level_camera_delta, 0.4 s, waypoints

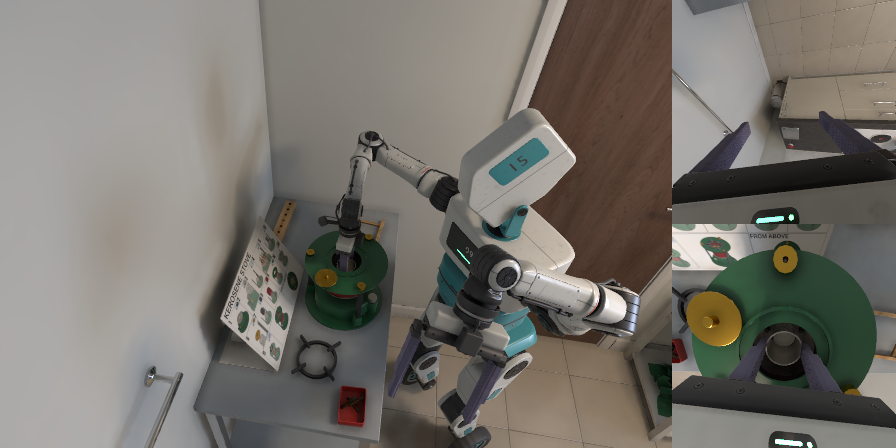R 80 1214 1004, 0 100 0, 29 0 96, 62. L 192 780 348, -31 83 -47, 95 24 -20, 128. Base. Camera 1398, 3 71 70, 100 -4 0

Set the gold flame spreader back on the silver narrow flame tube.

R500500500500500500515 L500500500 B500500500
